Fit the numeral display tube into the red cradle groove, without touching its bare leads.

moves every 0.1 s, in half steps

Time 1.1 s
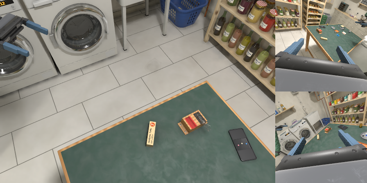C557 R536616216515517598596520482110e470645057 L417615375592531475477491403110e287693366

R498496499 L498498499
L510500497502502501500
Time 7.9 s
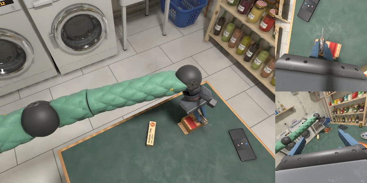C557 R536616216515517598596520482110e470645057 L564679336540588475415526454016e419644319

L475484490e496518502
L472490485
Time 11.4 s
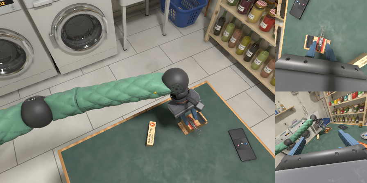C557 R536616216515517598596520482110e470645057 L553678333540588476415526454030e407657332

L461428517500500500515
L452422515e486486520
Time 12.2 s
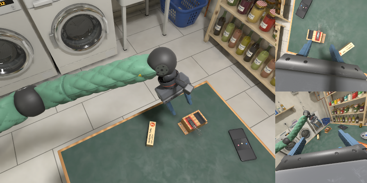C557 R536616216515517598596520482110e470645057 L541659336540588476415526454060e399654342

hold
hold
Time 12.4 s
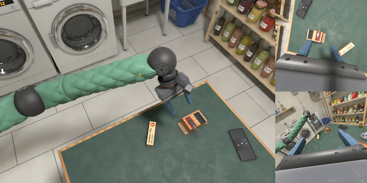C557 R536616216515517598596520482110e470645057 L541659337540588475415526454060e399654342

hold
L497496500
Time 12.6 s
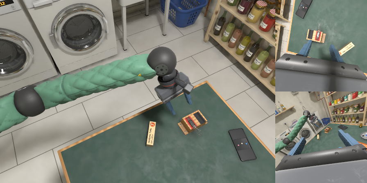C557 R536616216515517598596520482110e470645057 L540659337540588475415526454060e399654342

hold
hold
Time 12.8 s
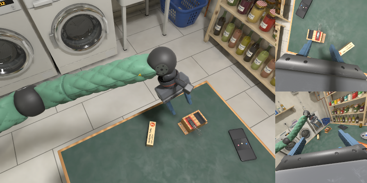C557 R536616215515517598596520482110e470645057 L541659337540588475415526454060e399654342

hold
hold
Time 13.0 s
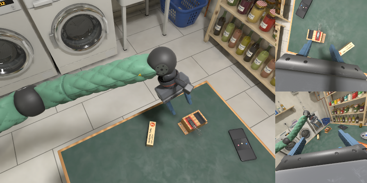C557 R536616215515517598596520482110e470645057 L541659337540588475415526454060e399654342

done
